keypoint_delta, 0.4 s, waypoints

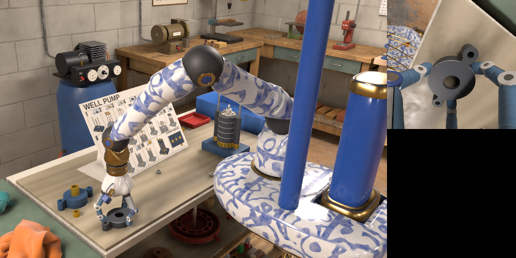R -189 704 958, 1 100 0, -78 0 63, 68, tips 0 -42 146, 36 20 146, -37 21 146. Base. Camera 737, 2 40 92, 100 -4 0

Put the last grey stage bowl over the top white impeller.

R518446524484501506515501495t500514497i482489495m519489495 B500500500
